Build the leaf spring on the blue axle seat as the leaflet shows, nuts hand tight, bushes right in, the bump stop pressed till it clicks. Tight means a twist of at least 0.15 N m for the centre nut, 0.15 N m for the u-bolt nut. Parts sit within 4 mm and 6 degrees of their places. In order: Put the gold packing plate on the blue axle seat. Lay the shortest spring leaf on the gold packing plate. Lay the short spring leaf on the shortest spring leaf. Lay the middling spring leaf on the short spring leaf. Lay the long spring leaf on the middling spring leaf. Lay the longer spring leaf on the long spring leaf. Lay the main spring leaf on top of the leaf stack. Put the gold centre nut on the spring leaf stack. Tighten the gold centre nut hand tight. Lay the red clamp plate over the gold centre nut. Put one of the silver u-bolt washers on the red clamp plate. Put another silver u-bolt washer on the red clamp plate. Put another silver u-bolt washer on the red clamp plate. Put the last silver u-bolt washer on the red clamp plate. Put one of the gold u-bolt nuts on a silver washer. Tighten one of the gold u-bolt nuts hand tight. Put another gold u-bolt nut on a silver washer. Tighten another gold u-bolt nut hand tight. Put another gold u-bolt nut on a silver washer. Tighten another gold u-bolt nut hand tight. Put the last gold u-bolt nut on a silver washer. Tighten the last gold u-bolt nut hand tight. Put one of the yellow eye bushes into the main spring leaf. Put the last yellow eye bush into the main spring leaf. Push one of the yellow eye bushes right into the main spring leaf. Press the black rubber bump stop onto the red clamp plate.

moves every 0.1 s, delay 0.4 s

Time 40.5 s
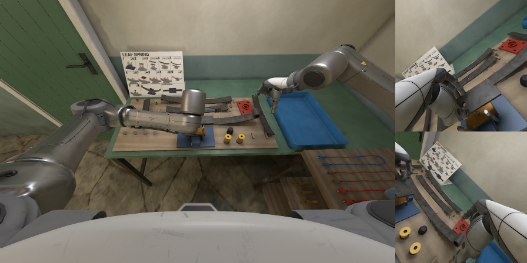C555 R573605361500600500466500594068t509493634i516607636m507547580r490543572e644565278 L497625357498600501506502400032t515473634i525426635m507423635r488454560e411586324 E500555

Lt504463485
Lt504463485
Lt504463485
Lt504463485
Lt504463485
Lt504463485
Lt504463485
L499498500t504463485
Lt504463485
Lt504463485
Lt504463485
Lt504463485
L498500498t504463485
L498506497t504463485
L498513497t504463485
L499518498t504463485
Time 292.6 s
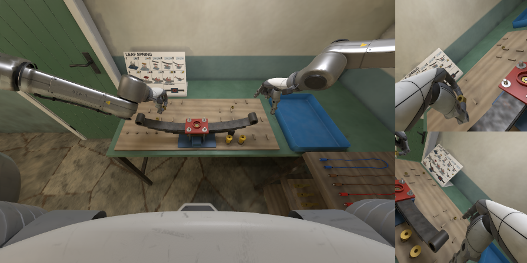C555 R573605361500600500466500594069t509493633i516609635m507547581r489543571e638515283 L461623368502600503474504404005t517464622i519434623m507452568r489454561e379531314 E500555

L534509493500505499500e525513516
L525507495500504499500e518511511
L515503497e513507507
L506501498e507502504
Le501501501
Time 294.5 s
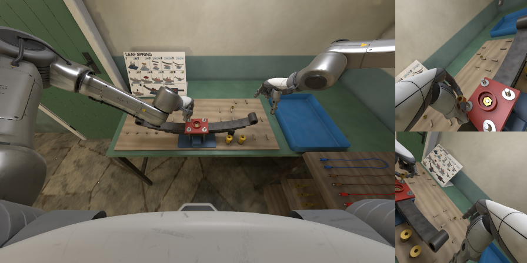C555 R573605361500600500466500594069t509493633i516609635m507547581r489543571e638515283 L487631365503600503462504408005t517464622i519434623m507452568r489454561e397540327 E500555

L499510499
L499509499
L499507498
L499504498
hold
L498500499
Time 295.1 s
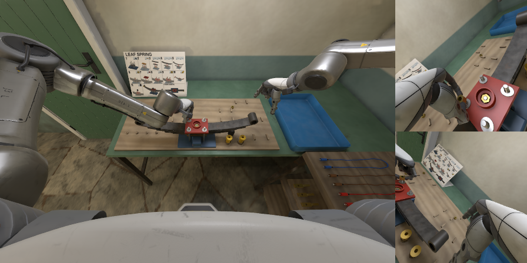C555 R573605361500600500466500594069t509493633i516609635m507547581r489543571e638515283 L487635364503600503462504408005t517464622i519434623m507452568r489454561e397545327 E500555

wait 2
Lt501496499i500504499
Lt500499500i500501500
Lt500501500i500499500
Lt500501500
Lt500501500i500499500
Lt500501500
Lt499505500i499495500m500500501r500500501
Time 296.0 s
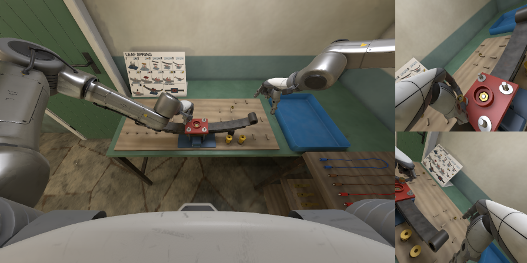C555 R573605361500600500466500594069t509493633i516609635m507547581r489543571e637515283 L487636364503600503462504408006t517465622i519432624m507452568r489454561e397546327 E500555

Lt499506500i499494499m500501506r500501505
Li499496500r500502507
Lm500500507r500502507
L499499499501502500500m500500507r500501505
L499499499501504500500r500500503
L499499499500506500500r500500502
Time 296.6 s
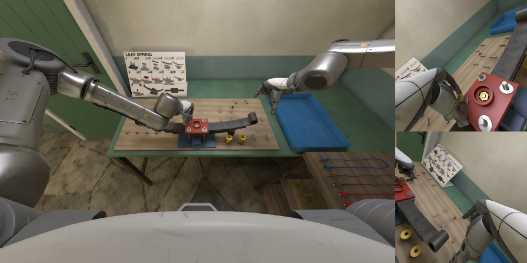C555 R573605361500600500466500594069t509493633i516609635m507547581r489543571e638515283 L487637364503600503462504408014t516470622i518427623m507453571r489455564e397546327 E500555

L499498499500509501500m500500501e500495499
L499498499501510501500
L499498499501511500500m500500501e498493499
L499499499500510500500
L499499499500508500500
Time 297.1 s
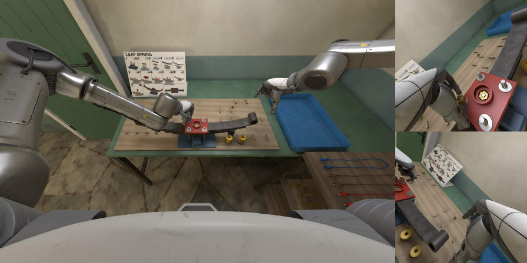C555 R573605361500600500466500594069t509493633i516609635m507547581r489543571e638515283 L487637364503600503456504410016t516472622i518426624m507453579r489457571e396545327 E500555

L497500501500505500500
L493498504
L490499502
L486499495
L494499488
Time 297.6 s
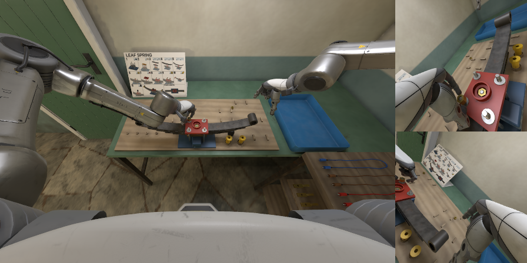C555 R573606361500600500466500594069t509493633i516609635m507547581r489543571e638516283 L487637365502600504441504419016t516472622i518426624m507453580r489457571e395543326 E500555

L510500481
L522500488
L527500504i501506499
L513499519i501507498e518497509
L491499523i500502499e503493501
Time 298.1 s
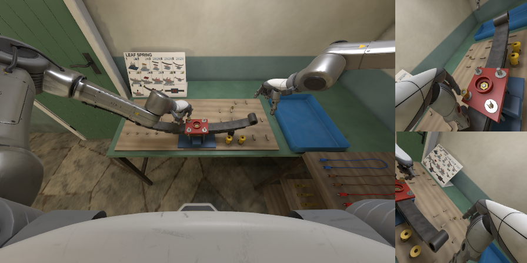C555 R573605361500600500466500594069t509493633i516609635m507547581r489543571e638516283 L484637363502600504441505420017t516472622i517424624m507453580r489457571e393544324 E500555

L475499512
L472498495t501495500i500499501
L486500479
L508500475
L523500486
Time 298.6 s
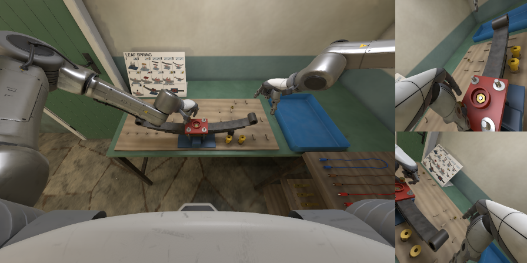C555 R572605361500600500466499594069t509493633i516609635m507547581r489543571e637515283 L487636368502600504441504420020t515476622i518428623m507453580r489457571e395542327 E500555

L527500503i501505498e525502513
L513499519i501507498e517497509
L491498523i500501499e501495500
Re498500503 L476498512e487496494
L472499495i500499500e479498489
